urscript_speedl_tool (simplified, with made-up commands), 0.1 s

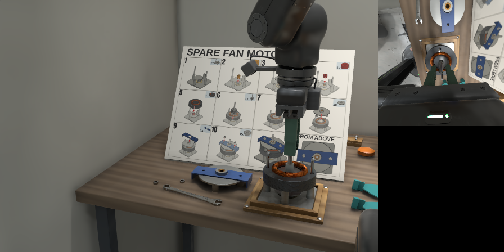R 189 269 710, 0 100 0, 38 0 93, 24. Base. Camera 383, -1 30 95, 100 2 0

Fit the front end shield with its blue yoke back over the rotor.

speedl(in_tool([0.005, 0.001, -0.103, 0.00, 0.00, 0.00]), a=5)
rq_move(200)
set_base([0.000, 0.000, 0.00])
